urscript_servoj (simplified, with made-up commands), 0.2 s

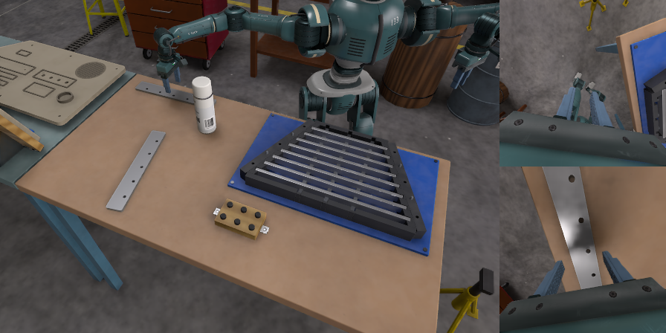R joints 98 136 -94 67 -96 89 -127, -68 -746 58, 0 0 -100, 85 -53 0, 72. L joints 123 65 -101 129 112 -96 86, 325 246 209, 0 0 -100, 38 -92 -1, 28. Torso joints 466. Base. Camera 1193 -654 936, -65 12 -75, 18 98 0
right: servoj([1.7053, 2.3701, -1.6348, 1.1619, -1.6719, 1.5613, -2.2187])
right: rq_move(88)
left: servoj([2.1457, 1.1405, -1.7671, 2.2483, 1.9619, -1.6841, 1.4964])
left: rq_move(190)
set_torso([0.466])
set_base([0.000, 0.000, 0.0000])

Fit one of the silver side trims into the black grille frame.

right: servoj([1.7403, 2.3702, -1.6969, 1.1478, -1.6793, 1.5160, -2.2255])
